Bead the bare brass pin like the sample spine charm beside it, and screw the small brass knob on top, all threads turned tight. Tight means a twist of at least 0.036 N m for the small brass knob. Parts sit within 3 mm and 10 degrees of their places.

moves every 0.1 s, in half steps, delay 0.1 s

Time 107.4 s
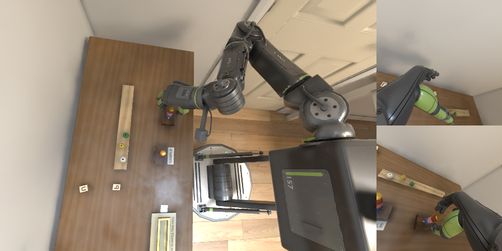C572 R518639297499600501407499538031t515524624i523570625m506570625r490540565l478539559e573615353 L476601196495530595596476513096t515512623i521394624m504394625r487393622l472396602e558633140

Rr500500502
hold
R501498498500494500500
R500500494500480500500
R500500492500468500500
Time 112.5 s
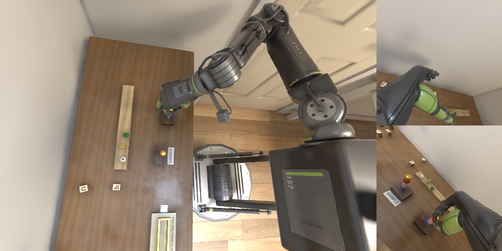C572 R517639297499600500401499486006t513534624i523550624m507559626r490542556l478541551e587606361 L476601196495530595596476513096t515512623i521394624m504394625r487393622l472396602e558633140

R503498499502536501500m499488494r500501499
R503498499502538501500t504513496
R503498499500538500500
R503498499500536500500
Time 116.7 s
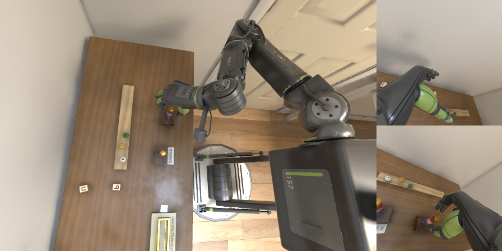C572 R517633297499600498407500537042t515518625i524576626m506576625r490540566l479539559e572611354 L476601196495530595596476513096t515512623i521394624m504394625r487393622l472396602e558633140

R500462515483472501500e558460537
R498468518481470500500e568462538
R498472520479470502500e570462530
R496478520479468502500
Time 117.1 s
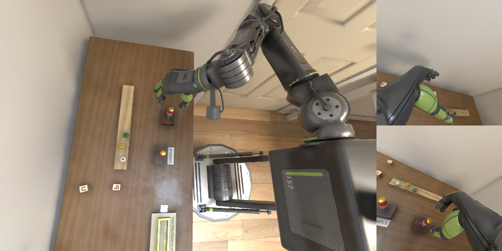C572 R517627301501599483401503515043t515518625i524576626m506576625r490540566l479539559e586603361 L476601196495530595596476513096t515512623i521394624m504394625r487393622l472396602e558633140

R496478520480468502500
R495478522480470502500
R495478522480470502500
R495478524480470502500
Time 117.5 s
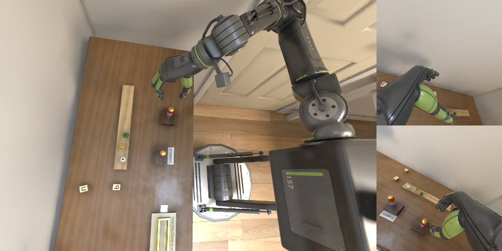C572 R515623306505595470400503492043t515518625i524576626m506576625r490540566l479539559e598593365 L476601196495530595596476513096t515512623i521394624m504394625r487393622l472396602e558633140

R495478524482470503500
R492482525484474503500
R493486521487480502500
R498492512
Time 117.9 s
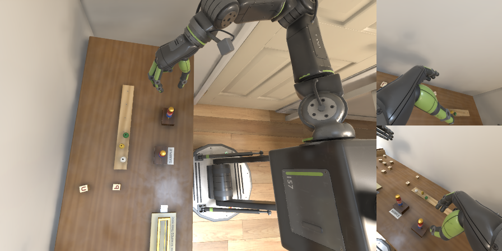C572 R513619311509592461403499475043t515518625i524576626m506576625r490540566l479539559e601590365 L476601196495530595596476513096t515512623i521394624m504394625r487393622l472396602e558633140

hold
hold
hold
hold
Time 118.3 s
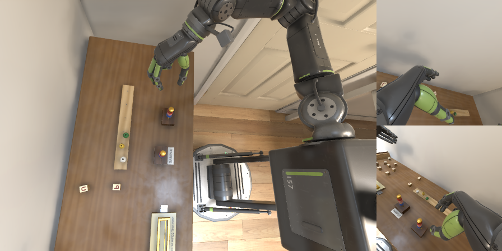C572 R514619311509592461403499475043t515518625i524576626m506576625r490540566l479539559e601590365 L476601196495530595596476513096t515512623i521394624m504394625r487393622l472396602e558633140

hold
hold
hold
hold
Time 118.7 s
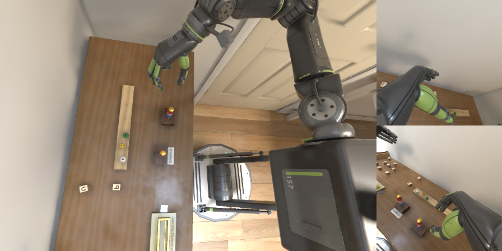C572 R514619311509592461403499475043t515518625i524576626m506576625r490540566l479539559e601590365 L476601196495530595596476513096t515512623i521394624m504394625r487393622l472396602e558633140

hold
hold
hold
hold
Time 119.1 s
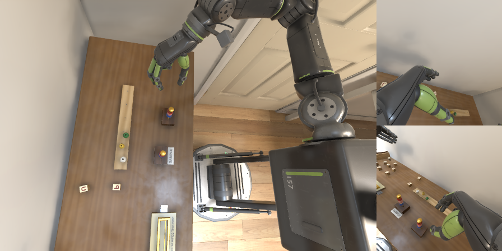C572 R514619311509592461403499475043t515518625i524576626m506576625r490540566l479539559e601590365 L476601196495530595596476513096t515512623i521394624m504394625r487393622l472396602e558633140

done
